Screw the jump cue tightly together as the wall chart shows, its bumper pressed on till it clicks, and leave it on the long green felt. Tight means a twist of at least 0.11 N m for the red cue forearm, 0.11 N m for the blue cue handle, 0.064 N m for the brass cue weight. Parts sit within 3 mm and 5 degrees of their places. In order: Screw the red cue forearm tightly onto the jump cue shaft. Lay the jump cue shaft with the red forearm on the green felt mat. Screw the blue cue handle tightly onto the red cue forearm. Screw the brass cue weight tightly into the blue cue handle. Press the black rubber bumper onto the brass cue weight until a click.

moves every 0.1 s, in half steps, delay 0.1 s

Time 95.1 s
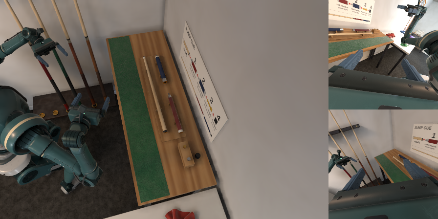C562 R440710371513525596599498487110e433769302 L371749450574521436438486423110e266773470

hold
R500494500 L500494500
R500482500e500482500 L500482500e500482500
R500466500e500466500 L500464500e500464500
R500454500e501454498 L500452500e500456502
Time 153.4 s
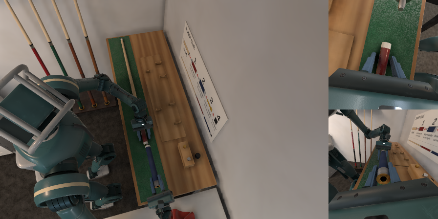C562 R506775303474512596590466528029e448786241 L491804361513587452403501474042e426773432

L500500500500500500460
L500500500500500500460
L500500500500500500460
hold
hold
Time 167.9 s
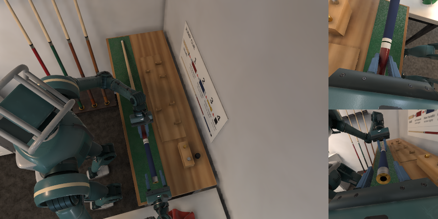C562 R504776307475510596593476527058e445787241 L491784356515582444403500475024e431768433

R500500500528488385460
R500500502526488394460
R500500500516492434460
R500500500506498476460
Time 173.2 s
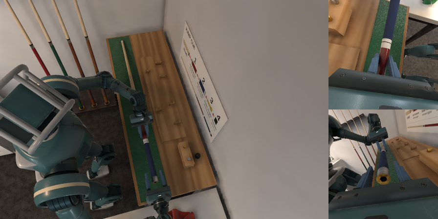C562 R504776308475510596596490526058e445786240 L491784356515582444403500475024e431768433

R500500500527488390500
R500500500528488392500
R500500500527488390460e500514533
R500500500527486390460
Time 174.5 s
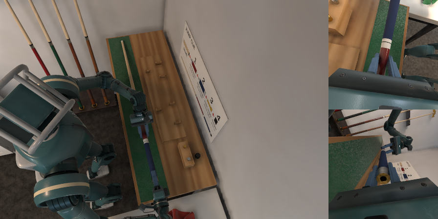C562 R504776308475510596511401513028e445790248 L491784357515582444403500475024e431768433

R500500500471512613500e500492477
R498500500471512613500
R498498500471512613500
R499498502472512615500
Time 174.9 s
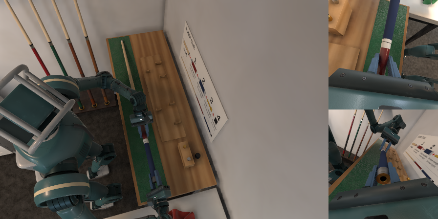C562 R504776308475510596581448527028e446787242 L491784357515582444403500474024e431768433

R499500502472512615500
R499500502472512615500
R498500500471512613500e502484475
R498500500471512613500
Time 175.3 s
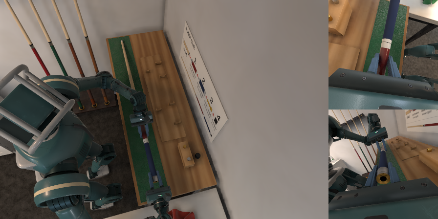C562 R504776308475510596592533520028e446784235 L491784357515582444403500475024e431768433

R499500502472512615500
R499500502472512615500
R499498502471512613500
R496498501471512613500
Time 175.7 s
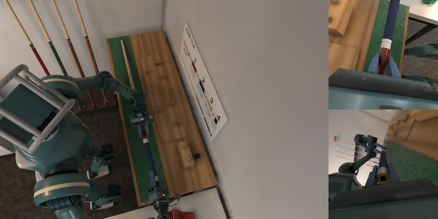C562 R504776308476510596534594499028e448778228 L491784357515582444403500475024e431768433

R496500501472512615500
R499500502471510613500e512474476
R499500502471510613500
R497500503472510615500
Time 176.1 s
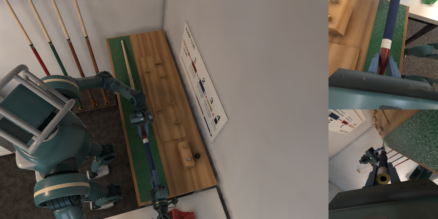C562 R504776308476510596451584478028e450771222 L491784357515582444403500475024e431769433

R497498503472512615500
R497498503471510613500
R499500502471510613500
R497500503473510610500
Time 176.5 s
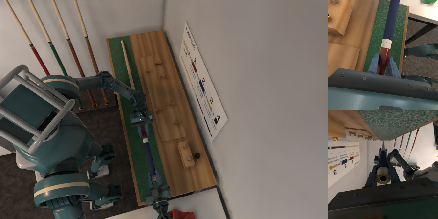C562 R504776308476510596404512474028e453763216 L491784357515582444403500475024e431768433

R497500503474508598500e512476491
R497500503478506582500
R497500503483504564500
R496500501489502546500
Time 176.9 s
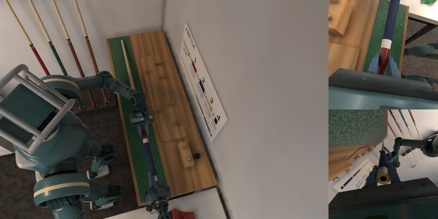C562 R504776308476510596415450484028e456758214 L491784357514582444403499475024e431768433

R497498503494500526500
R499498502
R497498503499498502500
hold
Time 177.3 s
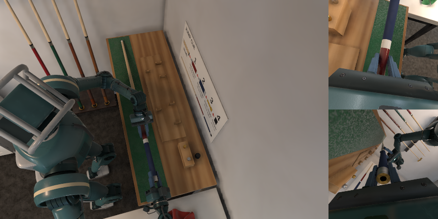C562 R504776308476510596421440487028e456757214 L491784357514582444403499475024e431768433

R497500503
R497500503500498502514
hold
hold
hold
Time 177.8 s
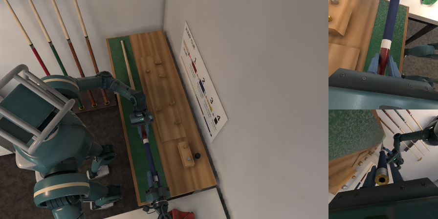C562 R504776308475510596422440486042e456757214 L491784356515582444403500475024e431768433

R501500496501500496500
R507498480505498480500
R514494459510496460494
R526488440516492432500
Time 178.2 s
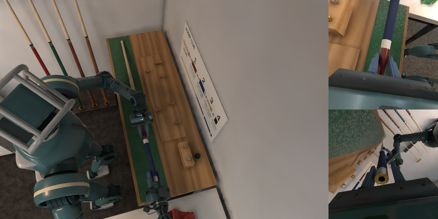C562 R505776305475510596416448483042e455757213 L491784356515582444403500475024e431768433

R541480434522490410500
R565468465526490402500
R585458503526488400500
R586458529519486396500
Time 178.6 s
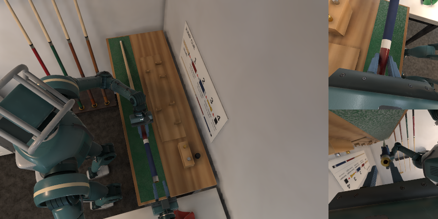C562 R516770295475510596405514474036e461761219 L491784356515582444403500474024e431768433

R576466540509484392500
R553486546497480391500
R536500551487474392500
R526510551479466396500e543488540
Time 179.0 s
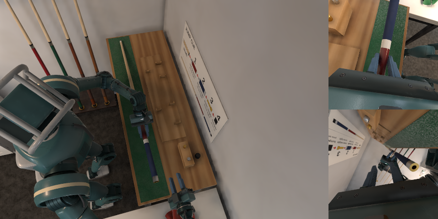C562 R530765304475527593450578463036e474760231 L491784356515582444403500474024e431768433

R524512552476460401500
R522512552473450404500
R521512550473444410500
R523510548472436416500
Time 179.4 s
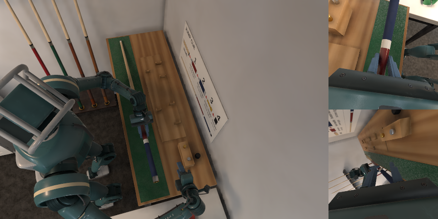C562 R535768316479561576529578445036e484756241 L491784356515582444403500474024e431768433

R522510546469428421500
R524510545469422427500
R524508545467418436500
R522506546463412445500
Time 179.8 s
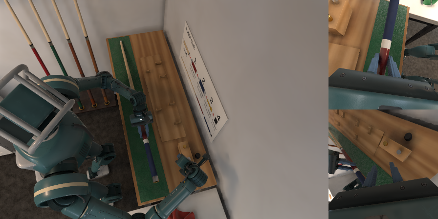C562 R540770326486586549589532468036e495746255 L491784356515582444403500474024e431768433

R522506546461408452500
R522510546461404461500
R518514547461406469500
R511528549470430481500
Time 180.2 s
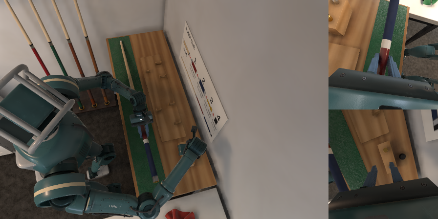C562 R545772336495599514595500533036e500735275 L491784356515582444403500474024e431768433

R504542547479458491500
R499542535488480495500
R498528523
R496514509
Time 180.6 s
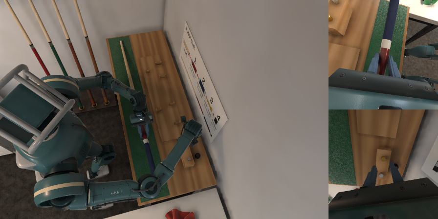C562 R546780345500600499581500558036e499734287 L491784357515582444403500474024e431768433

R499506502
R500502500
hold
R498502500
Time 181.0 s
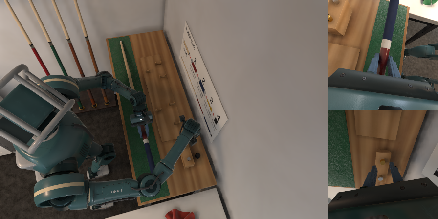C562 R545781346500600500581500558036e499735287 L491784356515582444403500474024e431768433

R500516498
R499532496
R499538496500500502500
R500534498
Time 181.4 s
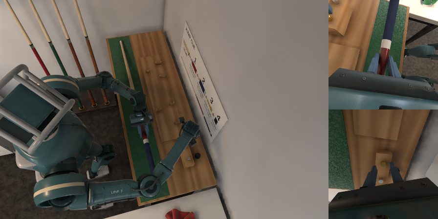C562 R545787345500600500582500558036e499737286 L491784356515582444403500474024e431768433

R498530499
R500524500
R500514500
hold
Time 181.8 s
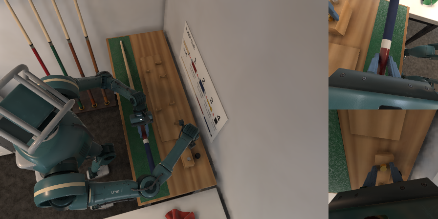C562 R545792345499600500582501558036e498740286 L491784356515582444403500474024e431768433

hold
R500500500500500500464
hold
hold
hold
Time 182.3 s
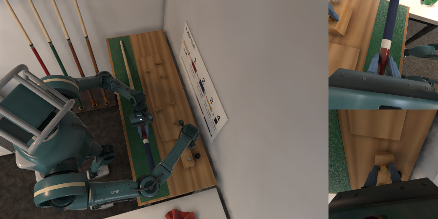C562 R545792345499600500582501558023e498740286 L491784356515582444403500474024e431768433

hold
hold
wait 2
R500478500
R500454498e503488495
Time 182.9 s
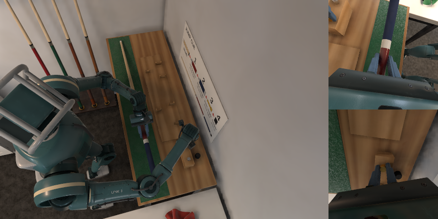C562 R545792345499600500582501558017e498739286 L491784356515582444403500474024e431768433

R499428496502500500500
R495418487509500502500
R485438458527500510500
R473474428547500515500
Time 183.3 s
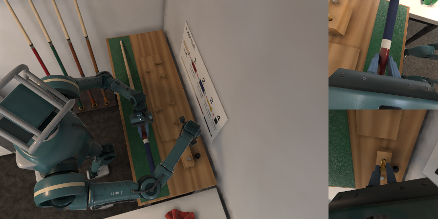C562 R544776343499600506581498558017e500736277 L491784357515582444403500474024e431768433

R469494411558502516500
R466496410560502518500
R464494408560500518500
R466492408560500518500
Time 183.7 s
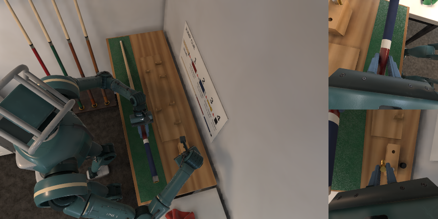C562 R538774324488588546583483553017e490749245 L491784356515582444403500474024e431768433

R467492405562500517500
R468490407562500517500e419538418
R469488405560500518500e424534437
R469488405560500518500
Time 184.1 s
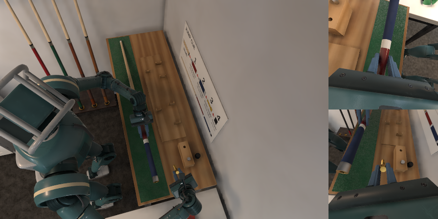C562 R530772304479556581586471542017e473756226 L491784356515582444403500474024e431768433

R465490406558500516500
R457494414553500515500
R440506443538500511500
R429516475520498505500
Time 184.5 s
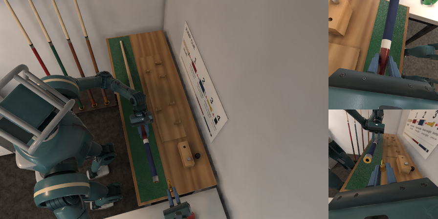C562 R522770284477516596590466528017e459761218 L491784356515582444403500474024e431768433

R440516493507498502500
R461512500
R482508503
hold
